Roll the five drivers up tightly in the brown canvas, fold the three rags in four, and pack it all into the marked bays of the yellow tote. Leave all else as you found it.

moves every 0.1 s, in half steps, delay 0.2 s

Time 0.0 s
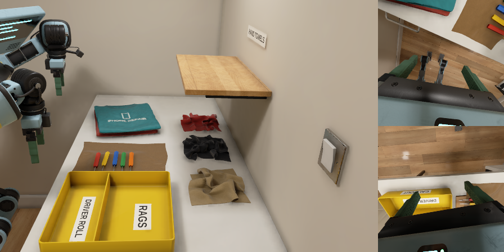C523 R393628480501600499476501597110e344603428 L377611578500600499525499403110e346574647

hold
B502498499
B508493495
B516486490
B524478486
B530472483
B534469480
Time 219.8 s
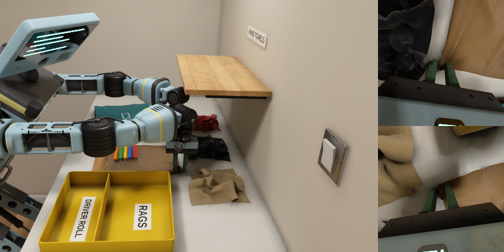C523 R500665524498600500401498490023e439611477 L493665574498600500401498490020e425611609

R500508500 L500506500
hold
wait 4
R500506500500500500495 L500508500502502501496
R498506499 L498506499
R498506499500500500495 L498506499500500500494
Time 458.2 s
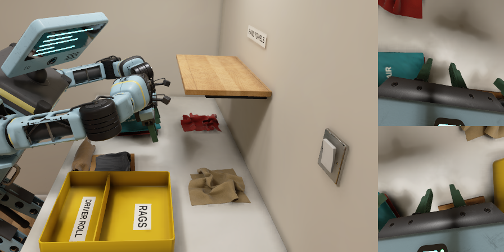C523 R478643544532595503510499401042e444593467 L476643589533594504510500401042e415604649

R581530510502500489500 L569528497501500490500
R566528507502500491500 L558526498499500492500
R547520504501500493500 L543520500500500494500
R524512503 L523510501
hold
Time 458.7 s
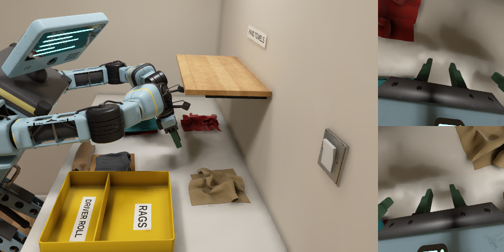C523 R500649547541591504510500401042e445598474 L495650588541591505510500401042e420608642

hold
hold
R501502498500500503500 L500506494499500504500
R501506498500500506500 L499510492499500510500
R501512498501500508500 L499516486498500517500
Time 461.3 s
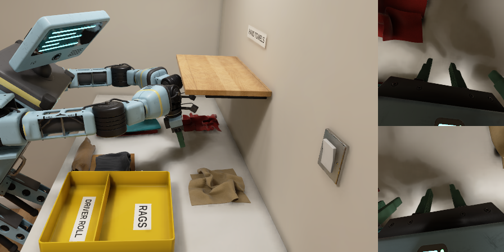C523 R501656563529596503510500401042e444604494 L495658600516599502510500401042e426611644

B500537500
B499538500
B499537500
B500537500
B500535500
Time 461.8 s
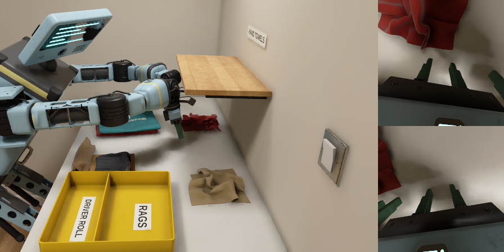C523 R499656583529596503510500401042e442604514 L493659621515599502510500401042e423611664

B500533500
B500530501
B500528501
B499524500
B499520500
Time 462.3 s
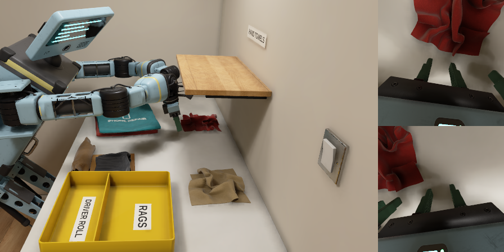C523 R497656602529596503511500401042e440604533 L491658639515599501511500401042e421611683

B500516500
B500512500
B500507500
hold
hold
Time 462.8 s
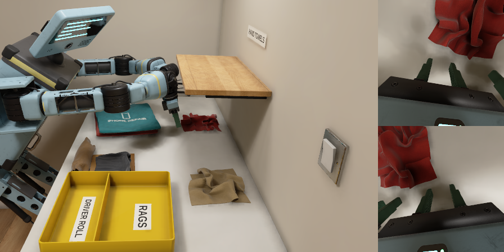C523 R496656611529596503511500401042e439604543 L490659648515599501511500401042e420611693

hold
hold
hold
R506500508 L502500501
R514502518 L502500504500500500497
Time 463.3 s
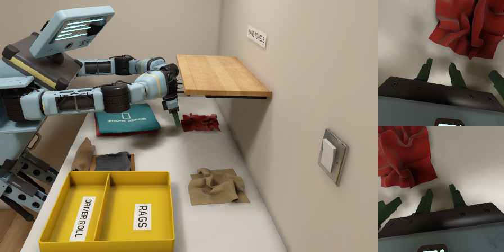C523 R496656611529596503511500401042e439604544 L490658648515599502511500401042e420611693

R517506529500500503500 L503500508
R522508533499500504497 L507500514
R522510530499500504500 L508500518
R521512524 L508500521500500500496
R520518517500500503500 L511500523
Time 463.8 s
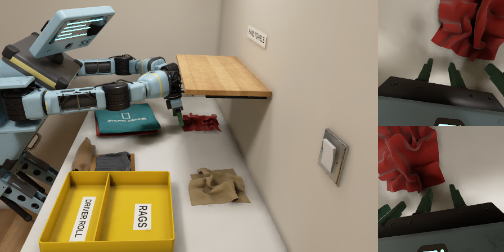C523 R500657617527596503511500401039e437605553 L491658650515599502511500401039e420611694

R518522513500500503500 L514500526
R513524509 L513500525
R506520505500500500500 L510500519
R502512501
R501504498500500500500 L503500503
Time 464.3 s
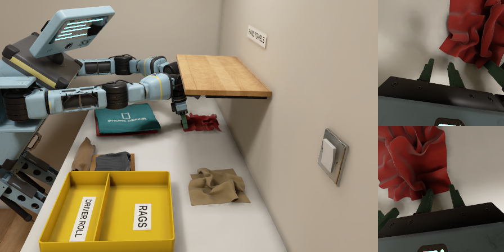C523 R504662621524597502510500401039e433609568 L494658657515599501511500401035e419612695

R501500498
hold
hold
R502508501
R502514501502502501500
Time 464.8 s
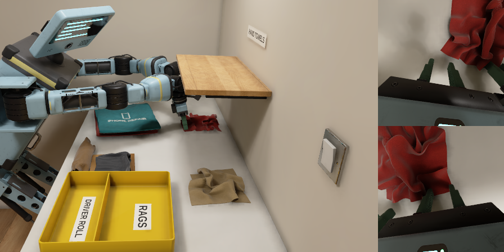C523 R505663621524597502511500401039e433610569 L494658657515599502511500401035e419612695

R502514501
R503512500
R501510498
R500510500
hold
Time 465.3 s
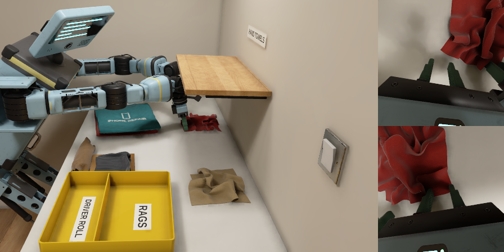C523 R505664621524597503510500400039e432611571 L494658657516599502511500401035e419612695

hold
R500508500500500500496
R501508498
R501508498502500501494
R501508498
R501508498500500500495
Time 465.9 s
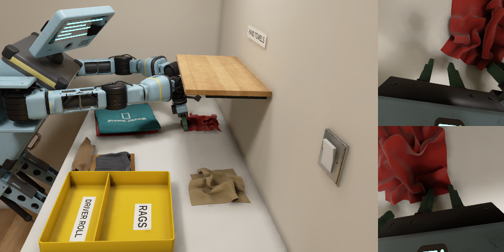C523 R505664621524597502510500400035e432611570 L494658657515599502511500401035e419612695

R500508497
R500508497502500501495
hold
R500508497499500502495
hold
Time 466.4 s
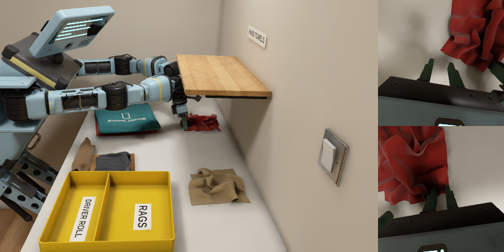C523 R505664620524597503510500400020e433611569 L494658657516599502511500401035e419612695

R500508497
hold
R501508498500500500497
R501508498500500500492
R501508498500500500497
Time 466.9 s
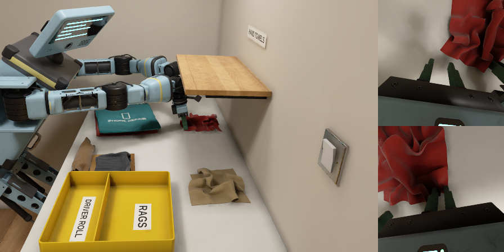C523 R505665620524597502510500400015e433611569 L494658657516599502511500401035e419612695

hold
R501508496500500500497
hold
R501508496
R500508497499500502504
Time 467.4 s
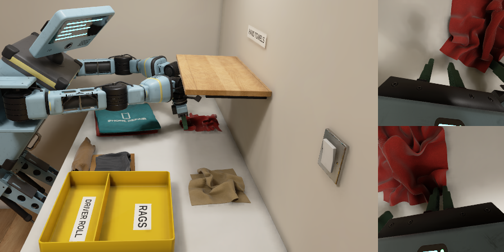C523 R505665620524597503510500401005e433611568 L494658657516599502511500401035e419612695

R500508497499500502495
hold
R500508497
hold
hold
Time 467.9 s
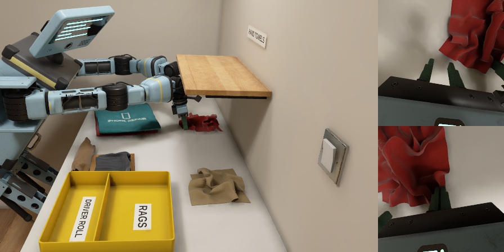C523 R505665619524597503510500401002e433611568 L494658657516599502511500401035e419612695

hold
R501502493
R501498487
R502494480
R503492476
R502494473
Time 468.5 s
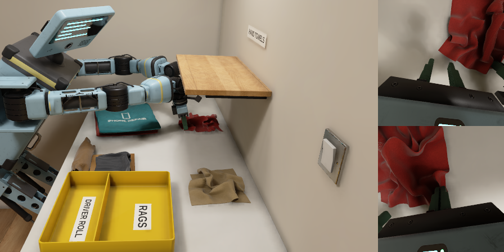C523 R505664618524597502510500400002e434611566 L494658657515599502511500401035e419612695

R502496470
R502498467
R503498466
R503500466
R502500464
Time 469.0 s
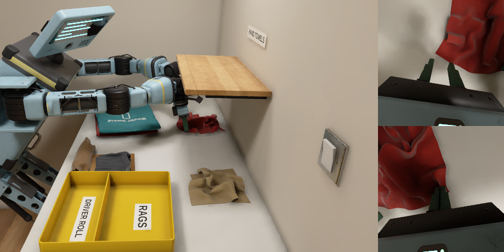C523 R506663610524597502510500401002e437610556 L494658657515599502511500401035e419612695

R502500470
R501500477
R499500489
R500500497
hold
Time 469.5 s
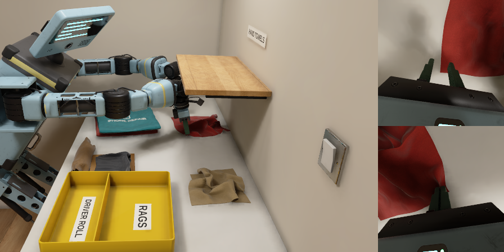C523 R507663602524597502510500401002e439610547 L494658657515599502511500401035e419612695

hold
L494502492500498503500
L490502484499494504503
L486506474498490509500
L484510470498486511500
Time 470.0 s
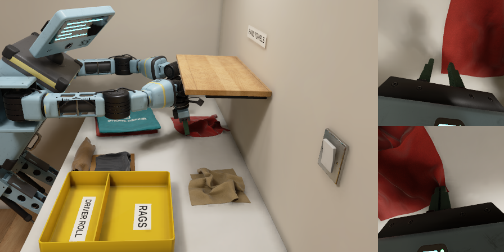C523 R507663602524597502510500401002e439610546 L494658657515599502511500401035e419612695

L485516468498486514500
L487518473498486514500
L489518479498490511500
L492514485499492507503
L495508493
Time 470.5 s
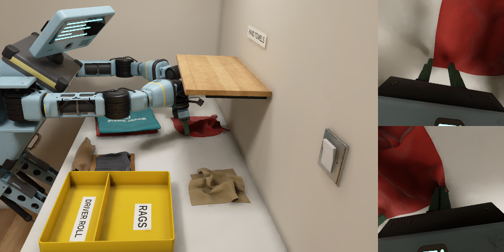C523 R507663602524597502510500401002e439610546 L490662649504600501523500403038e422613688

hold
hold
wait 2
L502504501499500502500
L503512500
L503514500
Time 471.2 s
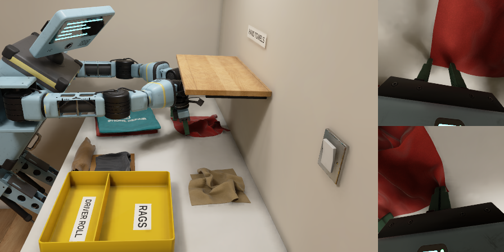C523 R507663602524597502510500401002e439610546 L489664647501600500526500404041e422614686

L500510500
L500508500500500500497
hold
hold
hold
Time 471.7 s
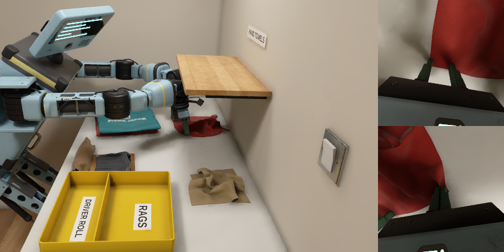C523 R507663602524597502510500401002e439610546 L490665647500600499526499404038e423615686

hold
hold
L500508500502500501497
hold
hold
L500506500
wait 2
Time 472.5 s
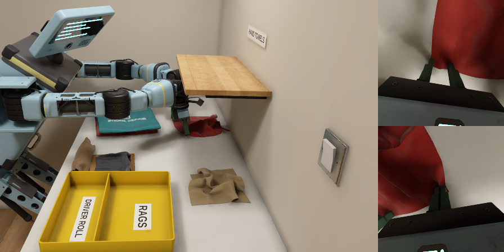C523 R507663602524597502510500401002e439610546 L490665647500600500526500403035e423615686

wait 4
L500508500
hold
hold
hold
L500506500500500500495
hold
hold
hold
L500508500502500501495
hold
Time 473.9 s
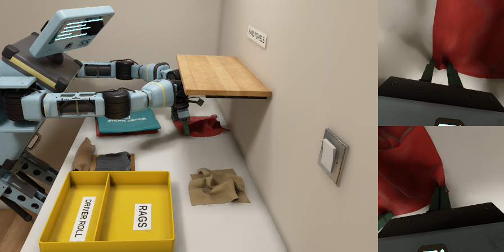C523 R507663602524597502510500401002e439610546 L490665647500600499526499403030e423615686

L500506500
hold
hold
hold
hold
hold
hold
L500508500
hold
hold
L500506500
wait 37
L500508500499500502495
hold
hold
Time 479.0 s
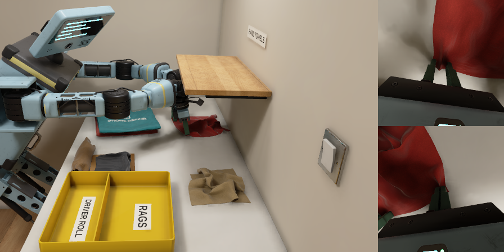C523 R507663602524597502510500401002e439610546 L490665647500600500526500403025e423615685

hold
L500506500500500500494
hold
hold
hold
L500508500502500501496
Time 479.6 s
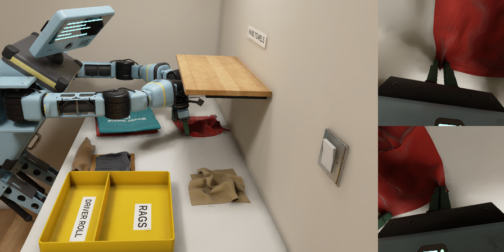C523 R507663602524597502510500401002e439610546 L490665646500600499526499403014e423615685

hold
L500506500500500500497
hold
L502508501502498501497
L500506500
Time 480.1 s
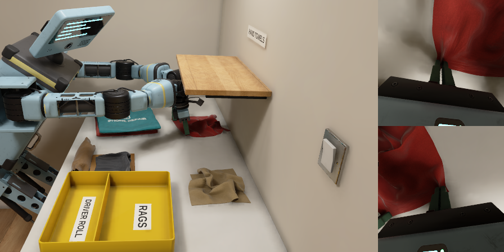C523 R507663602524597503510500401002e439610546 L490665646500600499526499403006e423615685

hold
L501508498
hold
L500506500500500500490
hold
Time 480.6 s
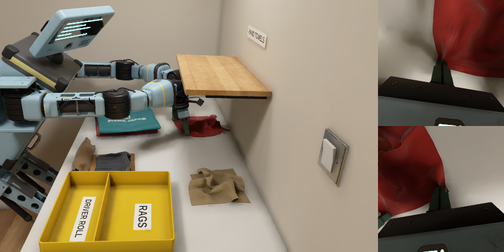C523 R507663602524597502510500401002e439610546 L490665646500600500527500404002e423615684

hold
R496496499 L500500500500504497500
R489494498499498502500 L500492500502510494500
R480492496499498504500 L502486501502512491500
R471490493499500507500e500486479 L502484501502514491500
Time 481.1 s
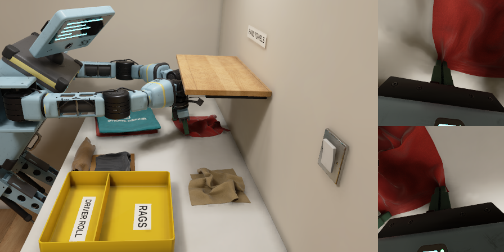C523 R506662602524597502510500401002e439610546 L490665646501600500525499403002e423615685

R467492495499500510500 L503486500501514493500
R468494494499500510500 L503490500501514493500
R474498496499500510500 L504494501500510494500
R479498497499500507500 L503498503500508497500
hold
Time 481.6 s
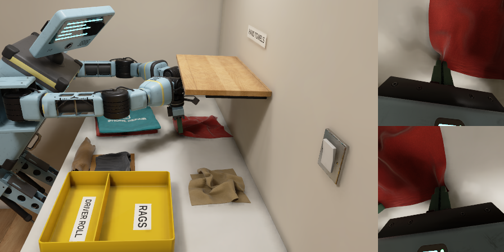C523 R498661600517599502511500401002e439608541 L491661646509600501512500401002e422614688

L500500500501502498500
hold
L500500500
hold
B500497500
B500493500
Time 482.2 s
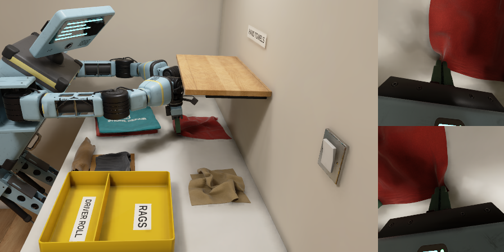C523 R496660600514599501511500401002e439608540 L491661646510599501510500400002e422614689

B500488500
B500483500
R500500497 B501479500
B501475500
B501472500
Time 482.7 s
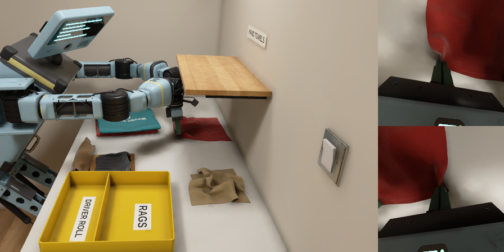C523 R497660594514599501511500401002e440608535 L492661640510599501510500400002e422614684

B501469499
B501466499
B500465500
B500464500
B501463500
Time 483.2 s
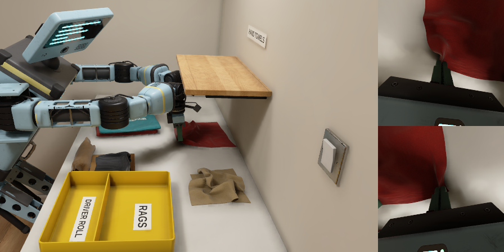C523 R499660577514599501510500401002e442608519 L494661623510599501510500400002e425614668

B501462500
B501464500
B501466499
B501467499
B501469500
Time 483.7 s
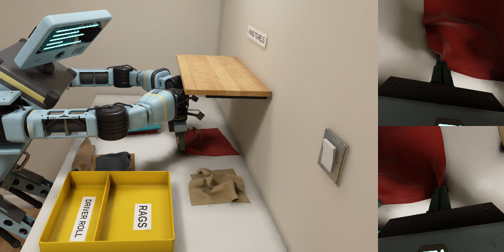C523 R502660557514599501510500401002e444608499 L496661603510599501510500400002e427614648

B501473500
B500477500
B500482500
R499500502 B500486500
B500490500
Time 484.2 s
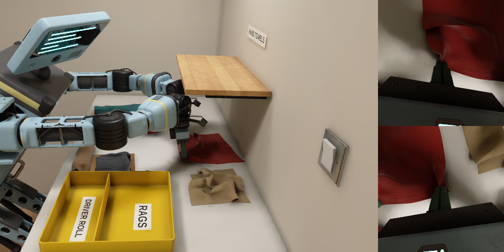C523 R504660542514599501510500401002e446608483 L498661588510599501510500400002e429614632

B500495500
hold
hold
R489492498500500494500 L489492498501500496500
R477480493502500486500 L477480493501500490500
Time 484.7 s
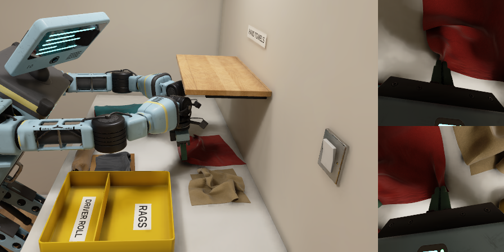C523 R504660539514599501510500401002e447608479 L499661585510599501510500400002e430614628

R464466490501500477500 L464466490502500483500
R455458487501500472500 L455456487502500480500
R452452485501500472500 L452450488502500480500
R455450484503500476500 L455448487500500484500
R457448486502500486500 L458448484
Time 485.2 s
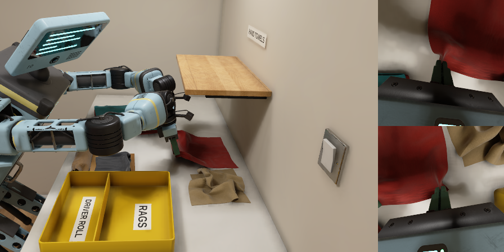C523 R496653537533594503510499401002e446604467 L490653583524597502510500400002e426612636

R458446484e488466471 L459446483e496470505
R459444480e487462475 L459444483500500503500e498466499
R461442481 L461440481e500466494
R463440481498500499500 L463440481500500503500e502468489
R466438481 L465438482502500504500e502460486
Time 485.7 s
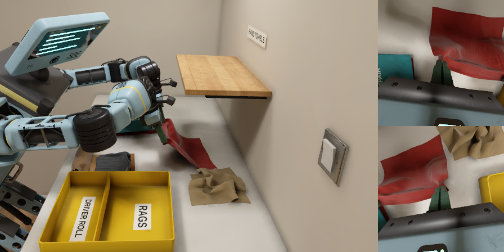C523 R484638532541591504510500401002e443595456 L479638578528596502510499401002e424605640

R469440481e491482489 L468438482e496446489
R469438481e485470484 L470436482500500503500e492442491
R470438482500500506500e482462487 L472438483499500510500e490434484
R469436484499500510500 L471438485498500514500e490440481
R471438485498500514500 L472436486498500514500e487438478
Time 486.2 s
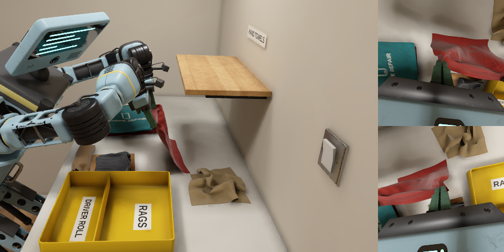C523 R475621527542591504510500401002e439587451 L470621573525597503510500401002e423593638

R473436485498500514500 L473436485500500516500e488444474
R475434486498498514500 L476434485500500516500e494456468
R476436485498500511500 L478436486500500516500e496468468
R482448487498500509500 L482448490499500513500e497476473
R488462492499500507500 L488462492499502510500e497480479
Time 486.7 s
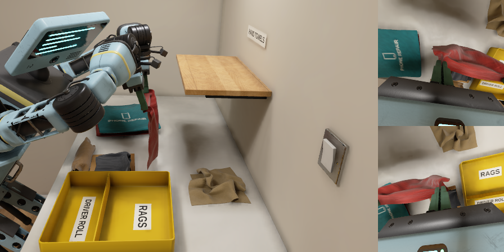C523 R468604523530595503511500401002e435578450 L463604568511599501511500401002e421578631

R495480496 L495480496e499492489
R498494499 Le500498497
hold
L502500501
hold
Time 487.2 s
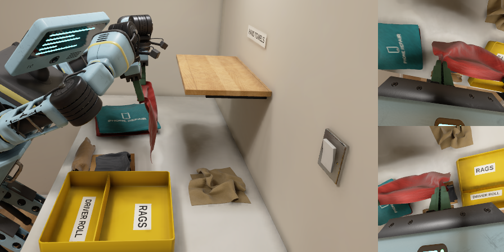C523 R466597521526597503510500401002e434574451 L461597567505600500510500400002e420574626

hold
R501500498
hold
R501500498
hold
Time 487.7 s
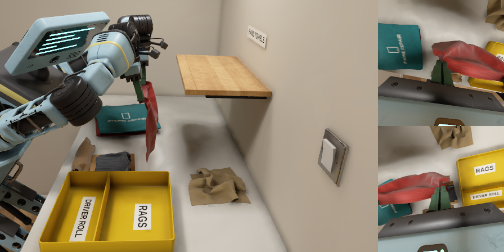C523 R466597521526597503510500401002e434574451 L461597567505600500510500401002e420573626

hold
hold
hold
hold
hold
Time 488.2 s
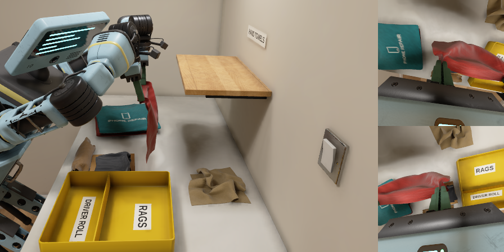C523 R466597521526597503510500401002e434574451 L461597567505600500510500401002e420573626

R491510498 L490510499
R484524497499500502500 L480522498
R481536497 L474534496
R483544495500500503500 L474542496500500503500
R486546495 L481546497
